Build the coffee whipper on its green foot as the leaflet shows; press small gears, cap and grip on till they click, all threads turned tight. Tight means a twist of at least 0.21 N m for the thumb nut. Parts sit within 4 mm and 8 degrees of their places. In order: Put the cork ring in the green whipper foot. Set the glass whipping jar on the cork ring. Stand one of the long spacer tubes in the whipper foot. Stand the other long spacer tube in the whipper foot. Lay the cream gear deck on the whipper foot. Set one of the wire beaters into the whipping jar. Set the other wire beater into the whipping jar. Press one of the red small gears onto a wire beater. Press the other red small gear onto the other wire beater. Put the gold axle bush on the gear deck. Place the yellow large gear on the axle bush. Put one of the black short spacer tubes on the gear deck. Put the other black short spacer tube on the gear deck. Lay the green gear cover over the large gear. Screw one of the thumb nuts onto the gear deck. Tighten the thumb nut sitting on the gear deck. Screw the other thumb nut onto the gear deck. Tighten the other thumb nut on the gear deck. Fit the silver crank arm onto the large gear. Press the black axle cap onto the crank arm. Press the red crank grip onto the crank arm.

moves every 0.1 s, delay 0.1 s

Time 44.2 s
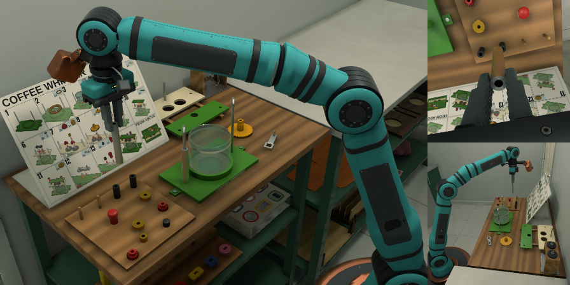C534 R448649489500600499432500427017

R563481544
R562481544
R562481544
R562481544
R562480545
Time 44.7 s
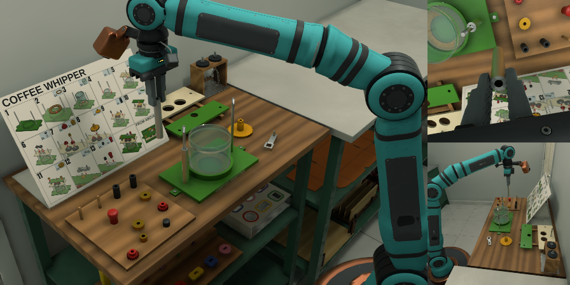C534 R472642506500600499432499427017

R563480545
R563480544
R563481544
R562481544
R561482544
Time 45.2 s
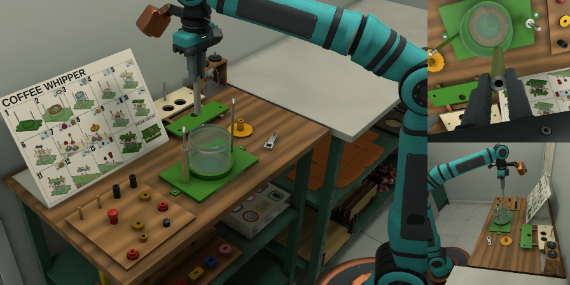C534 R496635523500600499432499427017

R556484540
R549488535
R538493527
R526499518
R515501510
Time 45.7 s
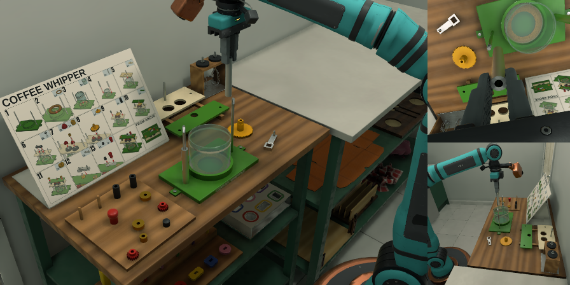C534 R513631536500600499432500427017

hold
hold
hold
hold
R502501499
R502503499
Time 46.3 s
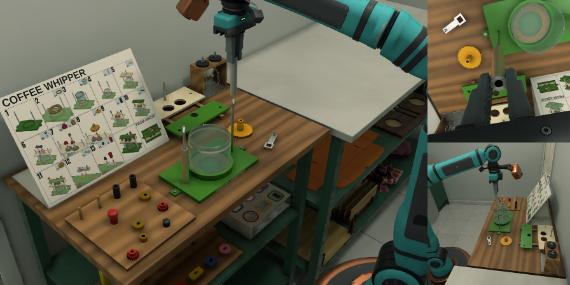C534 R515632537500600500432500427017

R502508499
R501511499
R501517499
R501523499
R501528499
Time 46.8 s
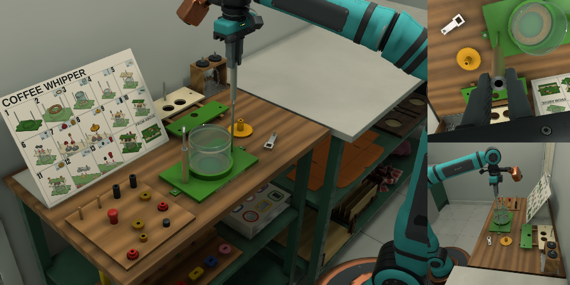C534 R515637537500600500432500427017

R502531499
R502532500
R502533500
R501534500
R501534499
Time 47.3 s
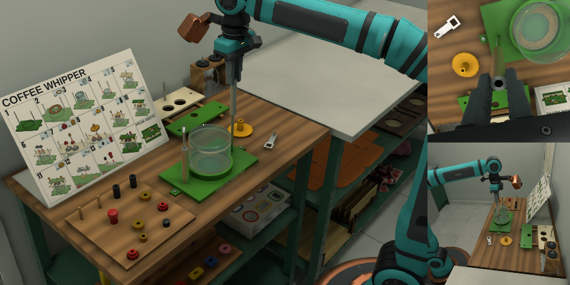C534 R515650537500600500432500427017

R501534499
R501533499
R502533500
R501533500
R501534500
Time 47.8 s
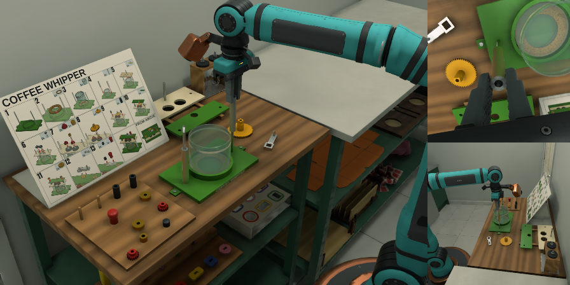C534 R515664537500600500432500427017

R501534499
R501533499
R501532499
R501527499
R501521499
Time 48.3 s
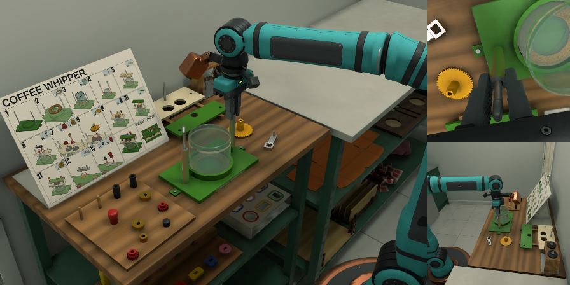C534 R515677537500600500432500427017

R501513499
hold
hold
hold
R501500499500501500513
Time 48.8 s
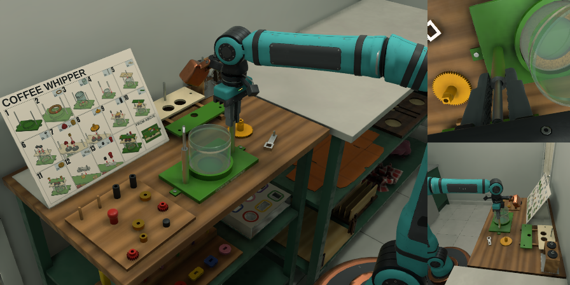C534 R515680537500600500432500427017

hold
hold
hold
R502498500
R501493500
R501485500
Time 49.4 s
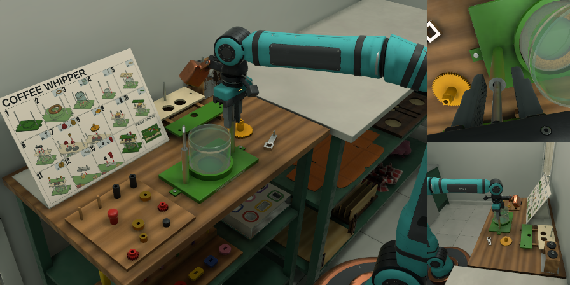C534 R515680536500600500431500428030

R501472500
R501458500
R501444500
R501434500
R500431502500501500500
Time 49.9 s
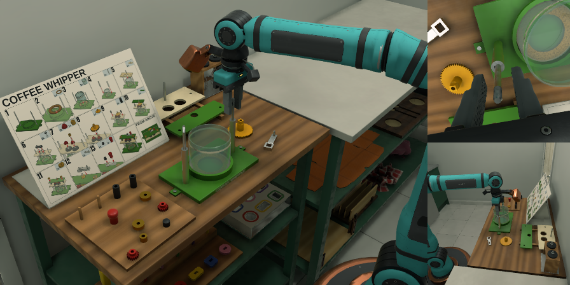C534 R515665537500600500431500428030

R497433506500504500540
R491444515501510499540
R484457525502517498540
R474473538503525497540
R467486549504532497532
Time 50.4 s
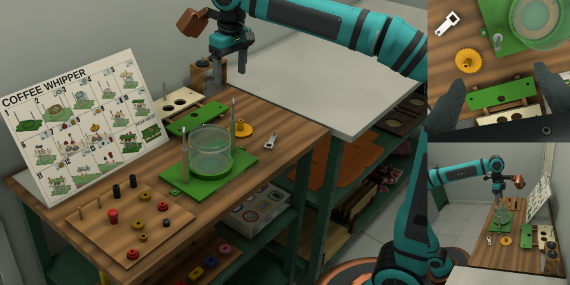C534 R511644543501600501421502439099

R462496557506537497500
R460501561506539498500
R459502562507540498500
R459502563508540499500
R459502562508540499500
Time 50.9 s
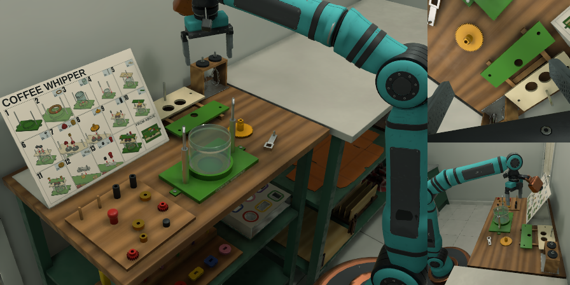C534 R495643566507600507401508486110

R459503562509540499500
R459503563509540500500
R459503562509540500500
R460506560510539501500
R463510556509536501500
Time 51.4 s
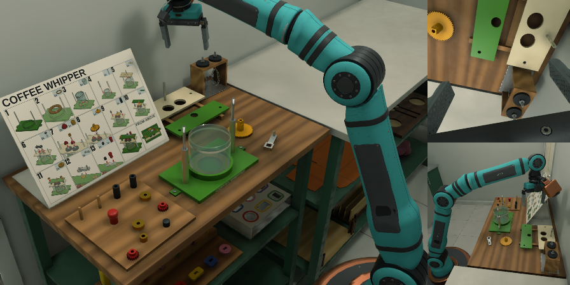C534 R479644590512598513408507539110

R469521548508530501500
R476533538507524501500
R485548525505516501500
R491559515503510501500
R496567508
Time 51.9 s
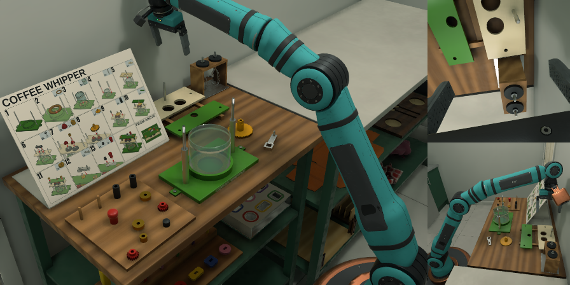C534 R470658604516597517425501566110

R498571505501503500500
R499572503501502500500
R500570502
R501564501
R501555500
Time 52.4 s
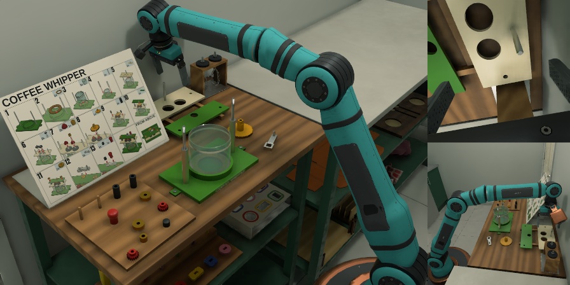C534 R469686606517597517427501568110

R501541499
R501528499
R502515499
hold
hold
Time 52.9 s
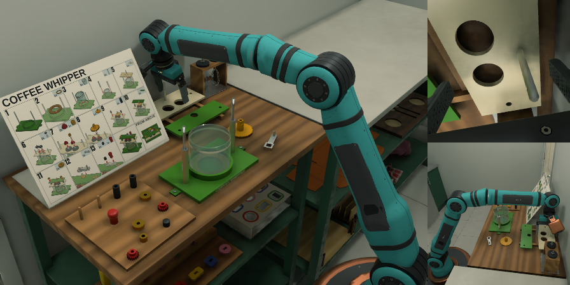C534 R469698606517597517427500568110

hold
hold
R501504500
R500510500
R500516500
R500518500
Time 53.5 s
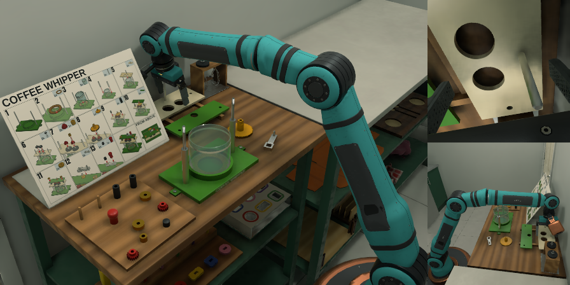C534 R469700606517597517427500568110

R501515499
R501510499
hold
R501501500
hold
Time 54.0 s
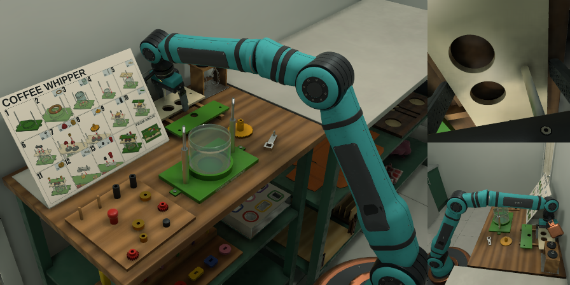C534 R469705606517597517427500568110

R502499500500501500484
hold
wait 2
R501495500
R502489500
R502478500
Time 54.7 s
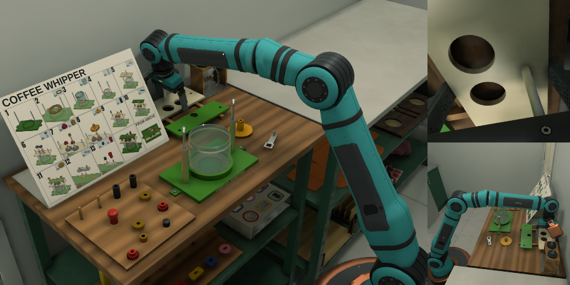C534 R469705606517597517428500569104

R503462499
R505447499
R506434498
R507426498
R508423498
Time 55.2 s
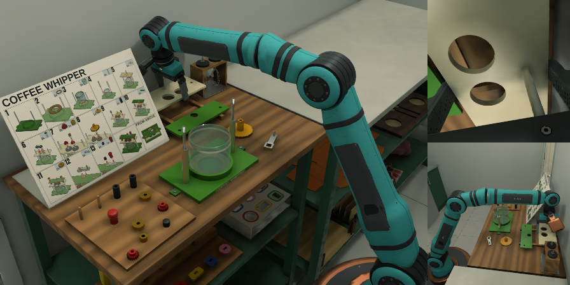C534 R470689606517597517428501569104

R511425495
R516430491
R523438483
R531447472
R535457461
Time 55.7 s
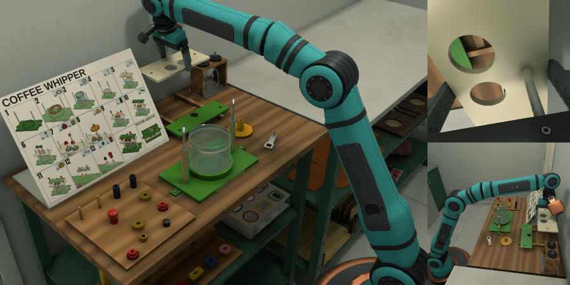C534 R475663602517597517428500569104

R537467451
R536477442
R534486437
R530493432
R527497429
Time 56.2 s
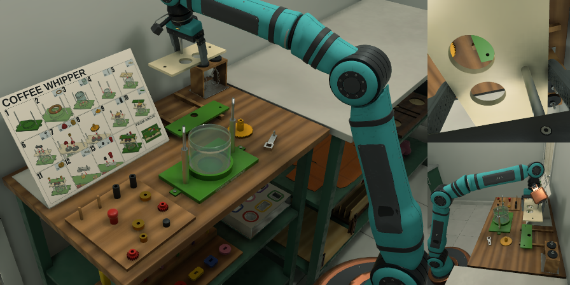C534 R488653582517597517428500569104

R523499428
R521500427
R519500426
R518500425
R516500426
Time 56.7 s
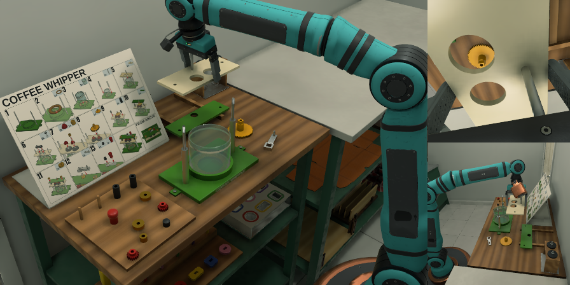C534 R495653554517597518428500569104

R515500427
R514502432
R512503441
R509505455
R506505470
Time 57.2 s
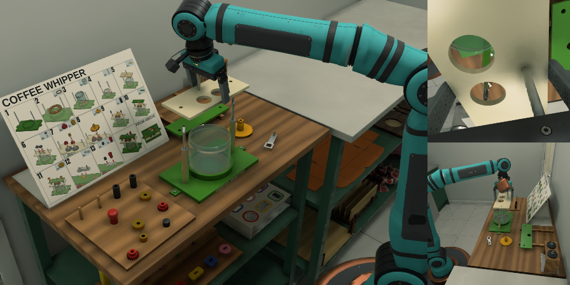C534 R500655528517597518428500569104

R504505483
hold
hold
R501498498
hold
